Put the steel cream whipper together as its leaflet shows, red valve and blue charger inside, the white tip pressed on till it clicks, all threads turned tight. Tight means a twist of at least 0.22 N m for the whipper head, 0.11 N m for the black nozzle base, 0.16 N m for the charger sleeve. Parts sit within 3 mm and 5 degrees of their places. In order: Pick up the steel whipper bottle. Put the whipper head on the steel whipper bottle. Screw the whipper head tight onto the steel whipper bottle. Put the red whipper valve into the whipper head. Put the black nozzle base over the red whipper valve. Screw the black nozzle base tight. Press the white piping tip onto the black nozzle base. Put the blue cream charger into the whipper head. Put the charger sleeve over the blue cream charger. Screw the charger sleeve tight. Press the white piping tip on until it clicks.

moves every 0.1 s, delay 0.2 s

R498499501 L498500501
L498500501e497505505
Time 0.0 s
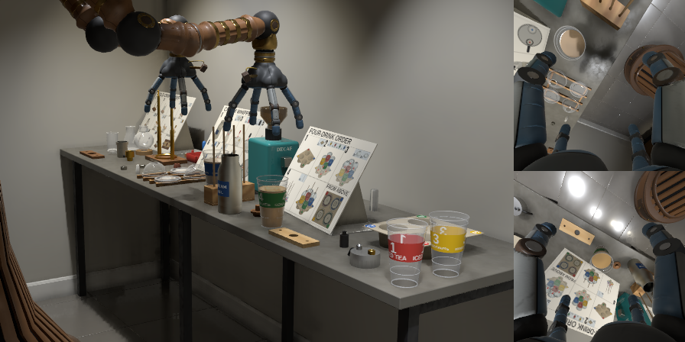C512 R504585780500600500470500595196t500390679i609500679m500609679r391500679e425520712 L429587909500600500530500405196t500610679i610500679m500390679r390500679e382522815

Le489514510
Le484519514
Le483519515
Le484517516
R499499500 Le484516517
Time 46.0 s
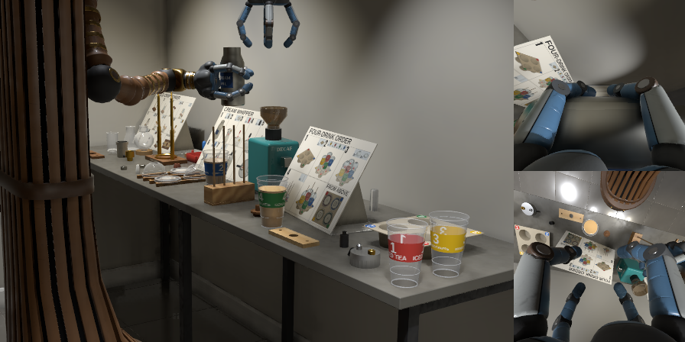C512 R508528811500600501501499600094t500443679i557501679m500557679r444500679e528469712 L492560862598499479514429569040t500533675i525503672m497474672r475498672e387557779

R523519458499521499500e478512454 Lt499474486
R523520457499520499500e476514455 Lt499474486
R522519457500520500500e474513459 Lt499474486
R522519457500521500500e473513462 Lt499474486
R523520457499521499500e474513467 Lt499474486
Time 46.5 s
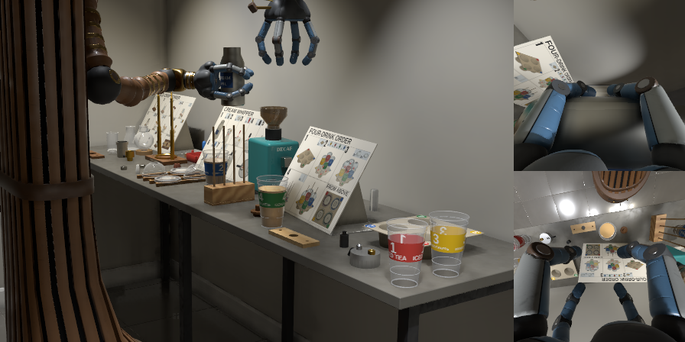C512 R522539787500600500540500592094t500443679i557501679m500557679r444500679e516476686 L492560862598499479515429569039t500533675i525503672m497474672r475498672e387558779

R522520458499521499500e474511469 Lt499474486
R522519458499521500500e474510471 Lt499474486
R523519457499521500500e474512474 Lt499474486
R523520457500521499500e474512477 Lt499474486r515520493
R523520458500521499500e476511480 Lt499474486
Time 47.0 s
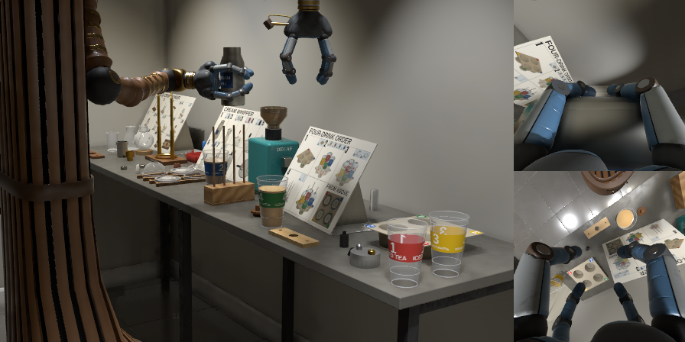C512 R535551764499600500573500569094t500443679i557501679m500557679r444500679e501482667 L492560862598499479514429569039t500533675i525503672m497474672r475498672e387558779

R522519458499521499500 Lt499474486
R523519457499521499500 Lt499474486r516520492
R523519457499521499500 Lt499474486
R523520457499521499500e484510490 Lt499474486
R522520458500521499500e486508492 Lt499474486
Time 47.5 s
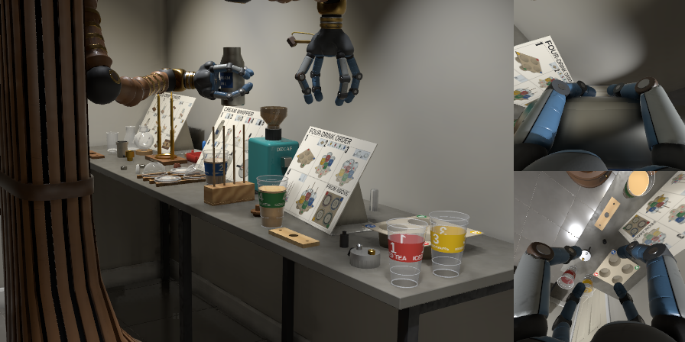C512 R549562740499600500594501534094t500443679i557501679m500557679r444500679e488489657 L492560862598499479514429569040t500533675i525503672m497474672r475498672e387558779

R522519458500521499500 Lt499474486
R521522459499521499500 Lt499474486
R520527461499521499500 Lt499474486
R518534467499517499500e496518502 Lt499474486
R514539474499512499500e499517504 Lt499474486
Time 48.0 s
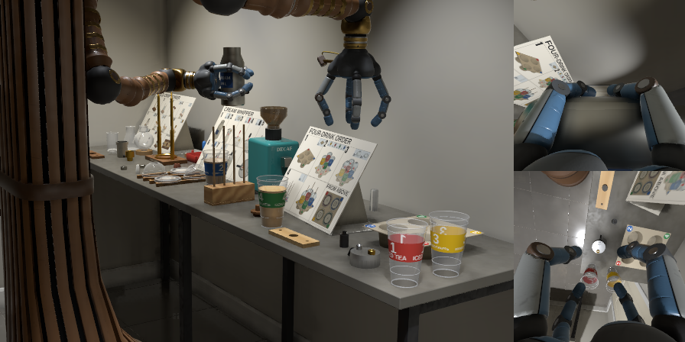C512 R562577714499600500600501491094t500443679i557501679m500557679r444500679e479498652 L491560862598499479514429569040t500533675i525503672m497474672r475498672e387558779

R510543482499507499500e499521506 Lt499474486
R506546489e500524508 Lt499474486
R502548495e501525510 Lt499474486
R499549499e500526511 Lt499474486
R498549501e500526512 Lt499474486
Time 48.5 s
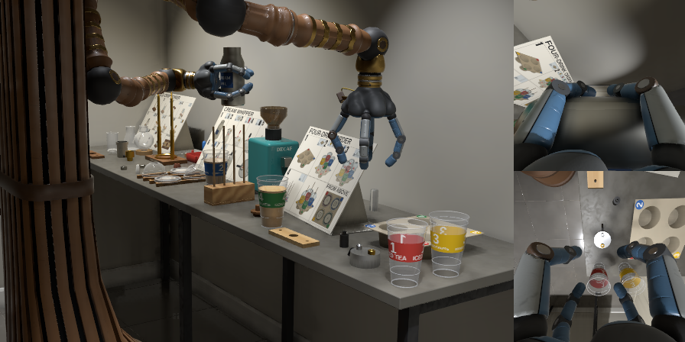C512 R568599704499600500598501478094t500443679i557501679m500557679r444500679e479507655 L492560862598499479514429569040t500533675i525503672m497474672r475498672e388558779

R499549502e502526514 Lt499474486
R499549502e502525515 Lt499474486
R498549502e503525516 Lt499474486
R498544502e503522515 Lt499474486
R498535502e502518514 Lt499474486
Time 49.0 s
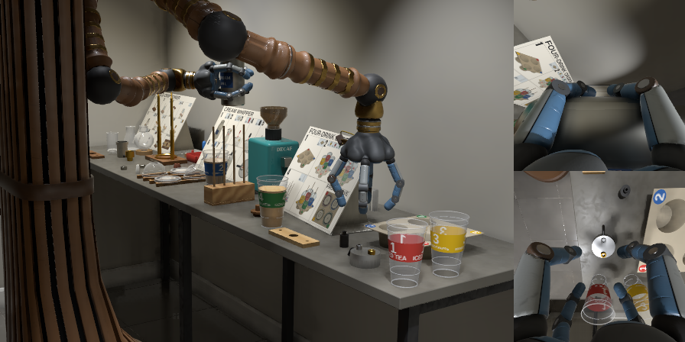C512 R568626704499600500598501478094t500443679i557501679m500557679r444500679e479520661 L492560862598499479514429569040t500533675i525503672m497474672r475498672e387558779

R498521502e502512510 Lt499474486
R499507502 Lt499474486
Lt499474486
Lt499474486
Lt499474486
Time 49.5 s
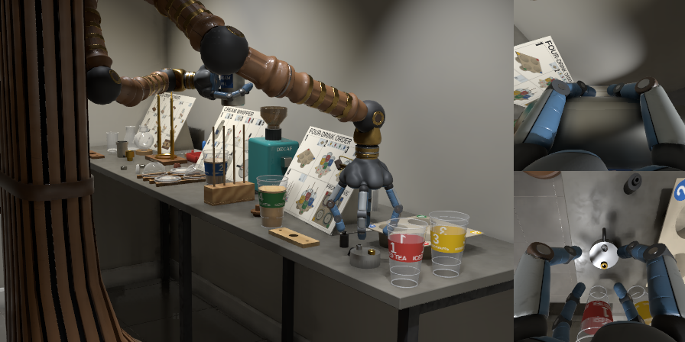C512 R568640705499600500598500479094t500443679i557501679m500557679r444500679e480528667 L492560862598499479514429569040t500533675i525503672m497474672r475498672e387558779

R498499500 Lt499474486
Lt499474486
Lt499474486
Lt499474486
Lt499474486
Lt499474486
Lt499474486
Lt499474486
R500498501 Lt499474486
Lt499474486
Lt499474486
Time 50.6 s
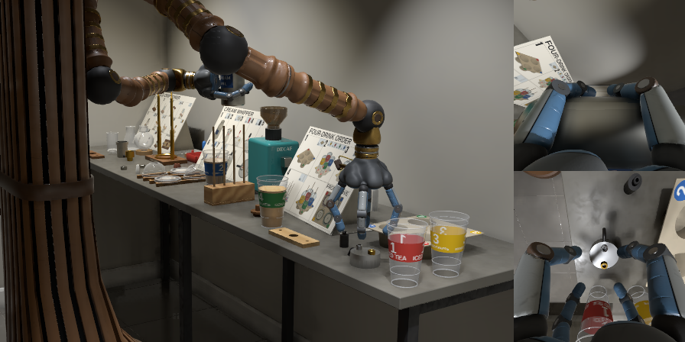C512 R568640704500600499598500479094t500443679i557501679m500557679r444500679e480528667 L492560862598499479514429569040t500533675i525503672m497474672r475498672e387558779

Lt499474486
Lt499474486
R499501500 Lt499474486
R501511503 Lt499474486
R502521506 Lt499474486
R502524507 Lt499474486
R501523505 Lt499474486
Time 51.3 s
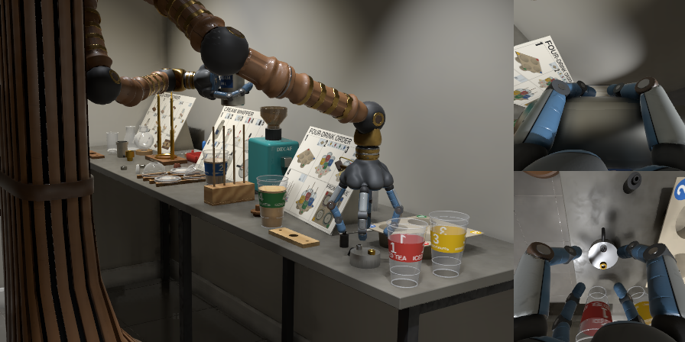C512 R569642705500600500598500479094t500443679i557501679m500557679r444500679e481529668 L491560862598499479514429569039t500533675i525503672m497474672r475498672e387558779

R500520502e506508512 Lt499474486i484482493
R499518501 Lt499474486
R499516499 Lt499474486
R498514500 Lt499474486i483482492
R498507501 Lt499474486
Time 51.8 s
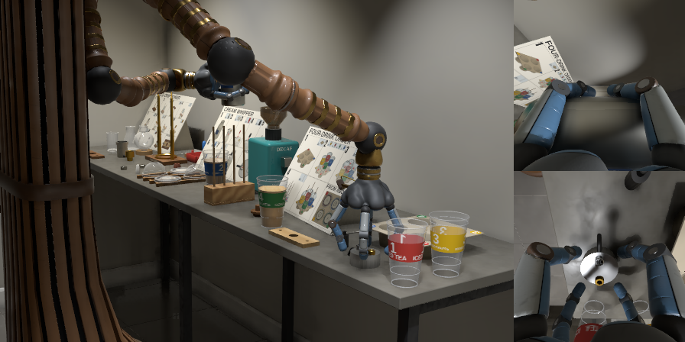C512 R570655707499600500598501479094t500443679i557501679m500557679r444500679e483535675 L492560862598499479514429569040t500533675i525502673m497474672r475498672e387558779

Lt499474486
Lt499474486
Rt500504500i497499500m500497500r503500500 Lt499474486
Rt500505500i496499500m500495500r505500500 Lt499474486
Rt500505500i496500500 Lt499474486
Rt500505500i496500500m500495500r505500500 Lt499474486
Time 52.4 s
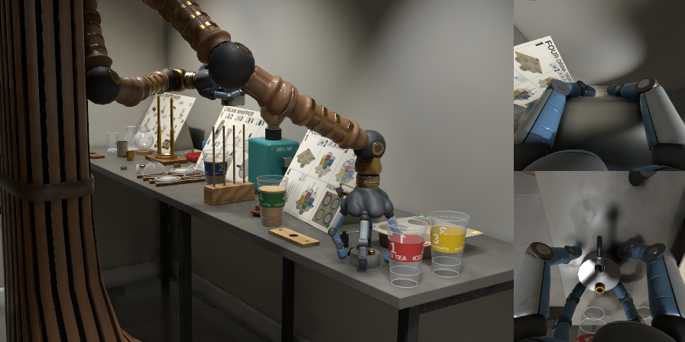C512 R570659707500600499598500479093t500444679i556500679m500557679r444500679e484537677 L492560862598499479514429569040t500533675i525502673m497474672r475498672e387558779

Rt500505500i496500500m500495500r505500500 Lt499474486
Rt500505500i496500500m500495500r505500500 Lt499474486
Rt500505500i496500500m500495500r505500500 Lt499474486i483482491
Rt500505500i496500500m500495500r505500500 Lt499474486
Rt500500499i496500500m500501500r500499500 Lt499474486
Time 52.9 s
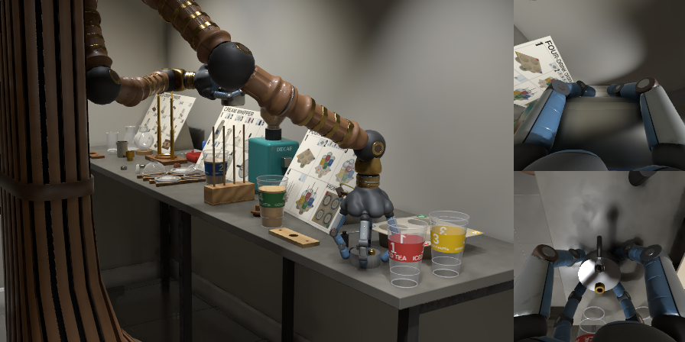C512 R570659707500600499598500479077t500453679i550500678m500549679r452500679e484537677 L492560862598499479514429569040t500533675i525502673m497474672r475498672e387558779

Rt500502499i499500500m500498499r502500499 Lt499474486
Rt500513495i485500495m500483494r516500494 Lt499474486i484482492
Rt500523492i471500489m500469488r531500488 Lt499474486
Rt500528488i463500483m500461482r538500482 Lt499474486
Lt499474486
Rr536499483 Lt499474486
Lt499474486
Lt499474486
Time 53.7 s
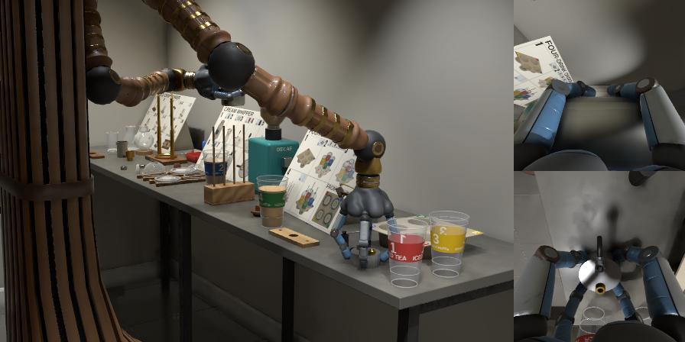C512 R570659707500600499598500479071t500456678i546500678m500546678r456501678e484537677 L492560862598499479514429569039t500533675i525502673m497474672r475498672e387558779

R499493500 Lt499474486
R499474500 Lt499474486
R499455500e498480481 Lt499474486
R499445500e499474478 Lt499474486
R498442500e499474480 Lt499474486
R498442500e499474482 Lt499474486
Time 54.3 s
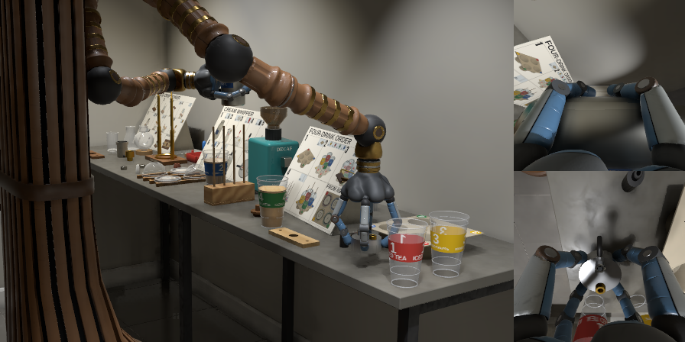C512 R570646707500600499598500479071t500456678i546500678m500546678r456501678e482533672 L492560862598499479514429569039t500533675i525502673m497474672r475498672e387558779

R499442500e500474484 Lt499474486
R499443500e502474486 Lt499474486
R499442501e502473487 Lt499474486
R499442501e502473489 Lt499474486
R498442501e503472490 Lt499474486
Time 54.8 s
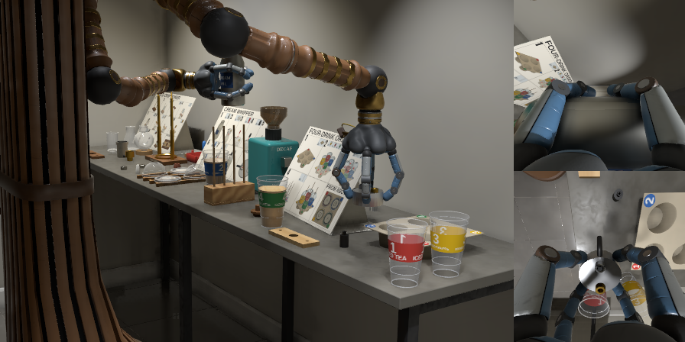C512 R570616707501600499598499479071t500456678i546500678m500546678r456501678e480518661 L492560862598499479514429569039t500533675i525502673m497474672r475498672e388558779

R496443504e503473491 Lt499474486
R493444509501499501500e504474493 Lt499474486
R490446517501494501500e503475494 Lt499474486
R486449523500487501500t500526489i464501483m499462483e506476497 Lt499474486
R481455530500474501500e508476499 Lt499474486
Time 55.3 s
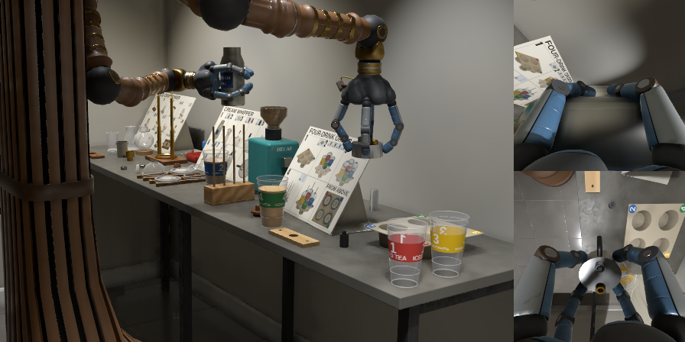C512 R568586710500600500598500481071t500456678i546500678m500546678r456501678e480503655 L492560862598499479514429569039t500533675i525502673m497474672r475498672e388558779

R478461536500463501500e510476501 Lt499474486
R475468541500457501500e512480504 Lt499474486
R473473544500456501500e514484507 Lt499474486
R473477545500456501500e516485509 Lt499474486
R472478546501457501500e518484511 Lt499474486
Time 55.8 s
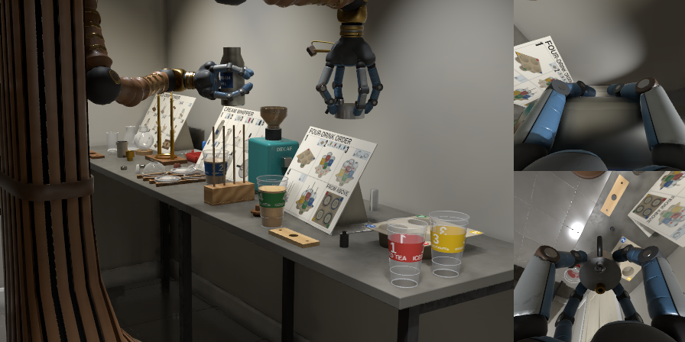C512 R556564731500600499588500547071t500456678i546500678m500546678r456500678e485489655 L492560862598499479514429569039t500533675i525502673m497474672r475498672e388558779

R472478546501457501500 Lt499474486
R472478546500457501500 Lt499474486
R472478546500457501500e524488520 Lt499474486
R472479546501457501500e523487520 Lt499474486
R472479545501457500500e524489524 Lt499474486i484482493
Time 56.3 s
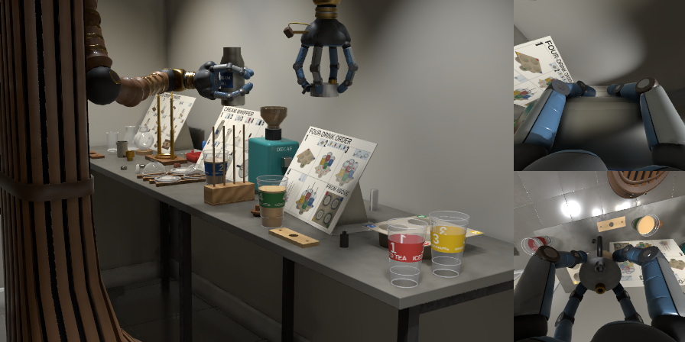C512 R543554753500600499533501594071t500456678i546500678m500546678r456500678e494482660 L492560862598499479514429569039t500533675i525502673m497474672r475498672e388558779

R472479545501457500500e525491527 Lt499474486
R472478545500457501500e527490530 Lt499474486
R472479545500457501500e528488534 Lt499474486i483482492
R472479546501457501500e526490537 Lt499474486
R472478546501458501500e525491538 Lt499474486
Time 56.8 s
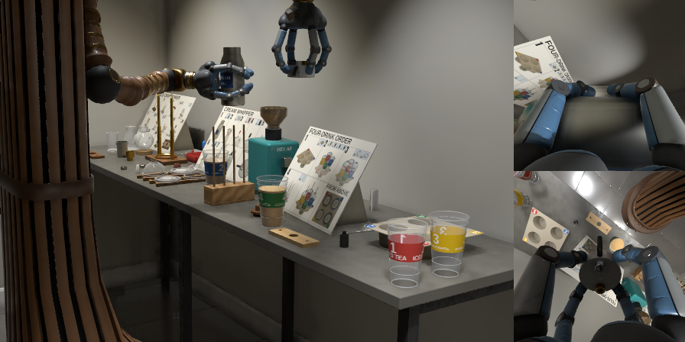C512 R529543778500600499453501588071t500456678i546500678m500546678r456500678e508475674 L492560862598499479514429569040t500533675i525502673m497474672r475498672e387557779

R472479545501458500500e524493542 Lt499474486e501501500
R472479545500457500500e524493546 Lt499474486
R472478545500457500500e522491547 Lt499474486i483482491
R471480545501457501500e519495548 Lt499474486
R471479545501458501500e516494550 Lt499474486
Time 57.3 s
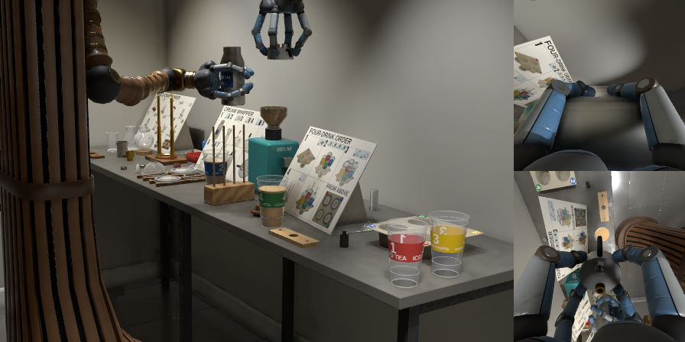C512 R515532802500600499403500525071t500456678i546500678m500546678r456500678e522469697 L492560862598499479514429569040t500533675i525502673m497474672r475498672e388557779

R472479545501458500500e514495553 Lt499474486
R472482546501457500500e512498554 Lt499474486i484482492
R471484547501457500500e509498556 Lt499474486
R470489547500457500500e506500557 Lt499474486
R470492547501458500500e502501557 Lt499474486
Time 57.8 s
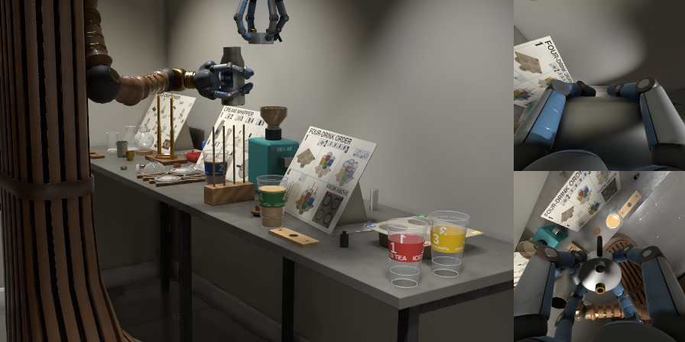C512 R501521828499600500416499446071t500456678i546500678m500546678r456500678e531465727 L492560862598499479514429569039t500533675i525502673m497474672r475498672e387557779

R470495548501458500500e499503557 L498498500t499474486
R470498547501457500500e496506557 Lt499474486
R470500547501458500500e493506555 Lt499474486
R472503543501462500500i464501483r535500484e491506549 Lt499474486
R480510529501475500500 Lt499474486
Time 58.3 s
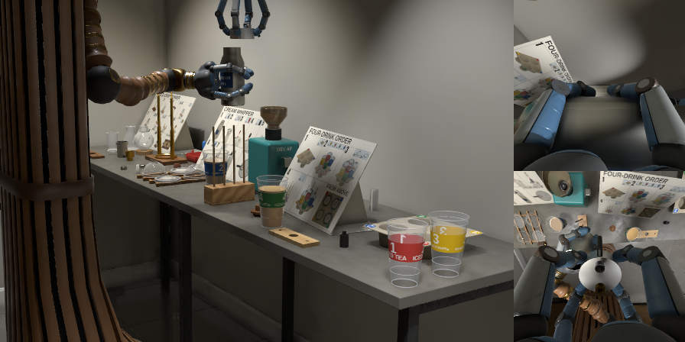C512 R485519854499600499482499402071t500456678i546500678m500546678r456500678e531465760 L492560862598499479514429569039t500533675i525502673m497474672r475498672e387557779

R490514514501489500500 Lt499474486
R497510504502497500500 Lt499474486
R499503499 Lt499474486
Lt499474486
Lt499474486
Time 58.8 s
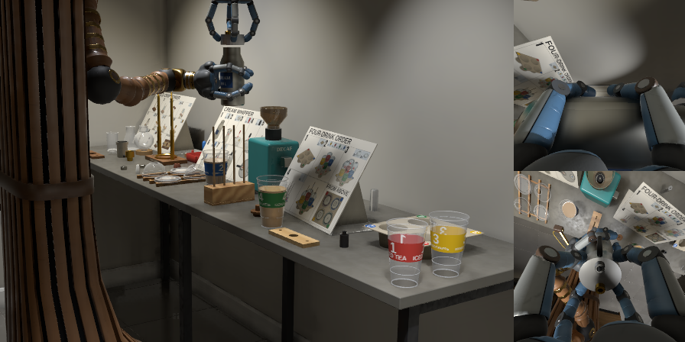C512 R478524865499600500514500401071t500456678i546500678m500546678r456500678e528469775 L491560862598499479514429569039t500533675i525502673m497474672r475498672e387557778

Lt499474486
Lt499474486
R498499501 Lt499474486
Lt499474486
R498500500 Lt499474486
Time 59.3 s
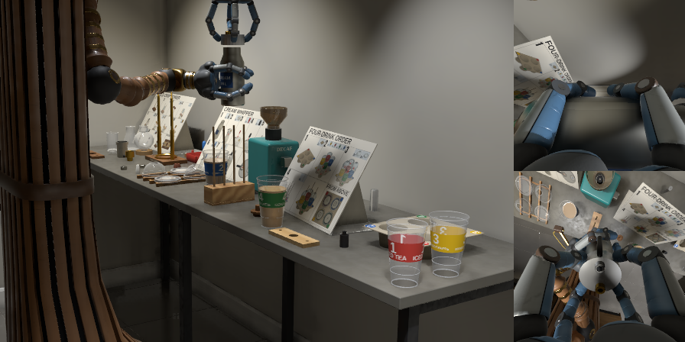C512 R478524865499600500514500401071t500456678i546500678m500546678r456500678e529469775 L491560862598499479514429569039t500533675i525502673m497474672r475498672e387558779

Lt499474486
Lt499474486
R498498500 Lt499474486
R497500500 Lt499474486
R496502499 Lt499474486
R497504499 Lt499474486
R498504499 Lt499474486
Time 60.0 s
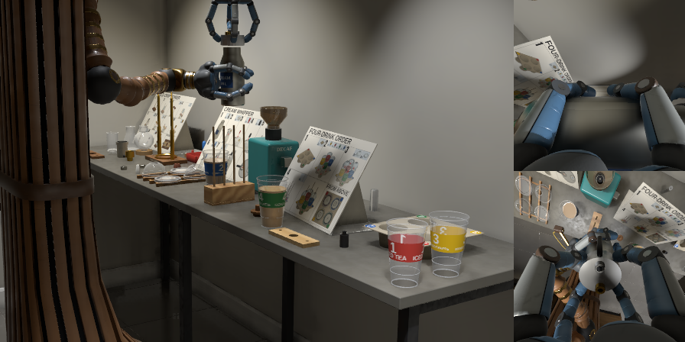C512 R478525865499600500513500401071t500456678i546500678m500546678r456500678e528470775 L491560862598499479514429569039t500533675i525502673m497474672r475498672e387558779

R498504500 Lt499474486
R498504500 Lt499474486
R498505500 Lt499474486
R498498500 L498499500500500500500t499474486
Lt499474486
